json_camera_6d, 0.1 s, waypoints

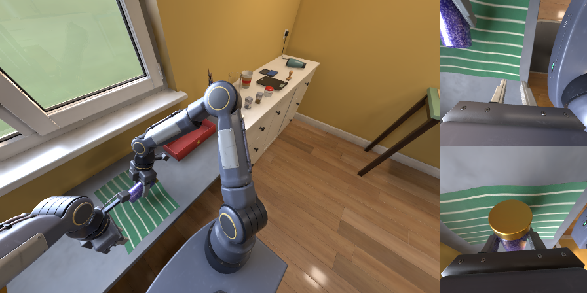R -330 179 614, -31 85 43, 75 50 -44, 54. L -315 283 465, 0 66 75, 75 50 -44, 30. Base. Camera 637, 0 -66 -75
{"right": {"position": [-0.330, 0.179, 0.614], "rotation": [0.586, -0.191, 0.787, 0.750, 0.497, -0.438], "gripper": 0.054}, "left": {"position": [-0.315, 0.283, 0.465], "rotation": [0.663, -0.562, 0.495, 0.749, 0.498, -0.438], "gripper": 0.030}, "base": [0.000, 0.000, 0.000]}

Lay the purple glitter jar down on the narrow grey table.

{"right": {"position": [-0.368, 0.212, 0.616], "rotation": [0.559, -0.120, 0.820, 0.749, 0.498, -0.437], "gripper": 0.050}, "left": {"position": [-0.315, 0.283, 0.465], "rotation": [0.659, -0.565, 0.496, 0.752, 0.495, -0.436], "gripper": 0.030}, "base": [0.000, 0.000, 0.000]}
